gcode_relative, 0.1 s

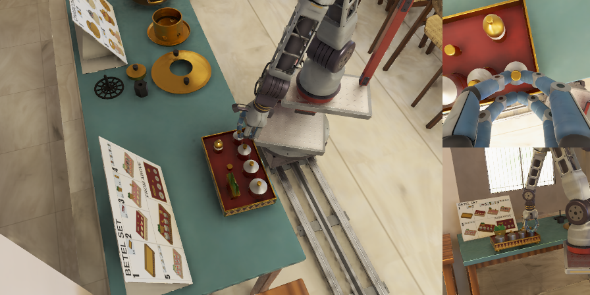R 588 -253 96, 7 -25 -97, -97 -25 0, 8, tips 18 -12 146, 18 12 145, -18 6 144, -18 -4 143. Base. Camera 1305 -248 1105, -53 -6 -84, -17 99 3

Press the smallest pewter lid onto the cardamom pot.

G91 G1 X0.1 Y-0.3 Z2.4 A0.0 B0.0 C0.0 S0.0
M100 (middle) 0.0 -1.1 0.0
